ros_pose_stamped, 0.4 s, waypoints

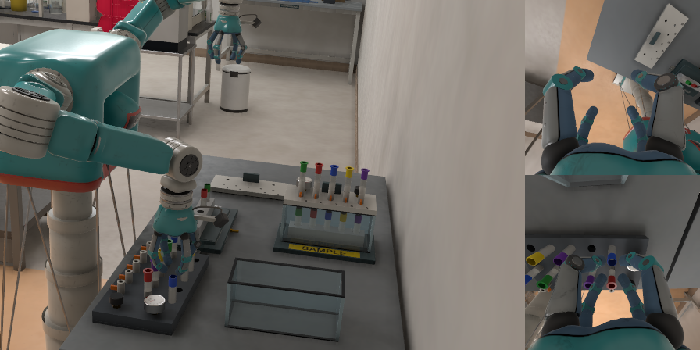R 340 -399 929, 0 0 -100, -76 -65 0, 28, tips 0 -21 123, 21 0 123, 0 21 123, -21 0 123. L 316 440 1168, -1 0 -100, 92 -39 -1, 71, tips 0 42 123, 42 0 123, 0 -42 123, -42 0 123. Base. Camera 551 -1518 1555, -5 93 -36, 99 8 8
right_pose: {position: {x: 0.3404, y: -0.3986, z: 0.9289}, orientation: {x: 0.908, y: -0.419, z: -0.001, w: 0.001}}
right_gripper: {position: 0.0282}
right_thumb: {thumb_x: 0.0000, thumb_y: -0.0210, thumb_z: 0.1227}
right_index: {index_x: 0.0208, index_y: 0.0000, index_z: 0.1229}
right_middle: {middle_x: 0.0000, middle_y: 0.0206, middle_z: 0.1227}
right_ring: {ring_x: -0.0211, ring_y: 0.0000, ring_z: 0.1231}
left_pose: {position: {x: 0.3163, y: 0.4396, z: 1.1682}, orientation: {x: -0.833, y: -0.554, z: 0.004, w: 0.002}}
left_gripper: {position: 0.0707}
left_thumb: {thumb_x: 0.0000, thumb_y: 0.0418, thumb_z: 0.1227}
left_index: {index_x: 0.0420, index_y: 0.0000, index_z: 0.1227}
left_middle: {middle_x: 0.0000, middle_y: -0.0423, middle_z: 0.1227}
left_ring: {ring_x: -0.0417, ring_y: 0.0000, ring_z: 0.1229}
base: {forward: 0.0000, left: 0.0000, turn_left: 0.000}

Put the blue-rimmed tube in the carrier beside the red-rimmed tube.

right_pose: {position: {x: 0.3388, y: -0.3967, z: 0.8900}, orientation: {x: 0.906, y: -0.423, z: 0.004, w: 0.000}}
right_gripper: {position: 0.0280}
right_thumb: {thumb_x: 0.0000, thumb_y: -0.0208, thumb_z: 0.1229}
right_index: {index_x: 0.0213, index_y: 0.0000, index_z: 0.1227}
right_middle: {middle_x: 0.0000, middle_y: 0.0207, middle_z: 0.1225}
right_ring: {ring_x: -0.0215, ring_y: 0.0000, ring_z: 0.1228}
left_pose: {position: {x: 0.3164, y: 0.4397, z: 1.1681}, orientation: {x: -0.833, y: -0.554, z: 0.004, w: 0.002}}
left_gripper: {position: 0.0709}
left_thumb: {thumb_x: 0.0000, thumb_y: 0.0428, thumb_z: 0.1227}
left_index: {index_x: 0.0423, index_y: 0.0000, index_z: 0.1227}
left_middle: {middle_x: 0.0000, middle_y: -0.0424, middle_z: 0.1226}
left_ring: {ring_x: -0.0423, ring_y: 0.0000, ring_z: 0.1229}
